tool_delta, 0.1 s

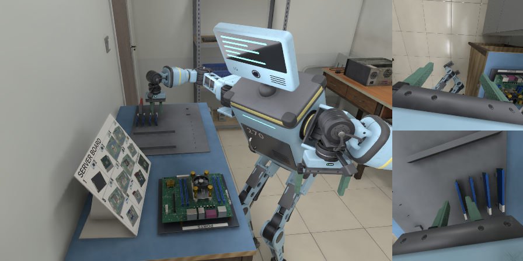R -235 669 1452, 0 100 -1, -100 0 -6, 38. L 347 526 603, 1 100 0, -100 1 8, 110. Base. Camera 751, 0 48 88, 100 1 0

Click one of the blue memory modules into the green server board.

R480503512499499497500 L500500500 B500500500
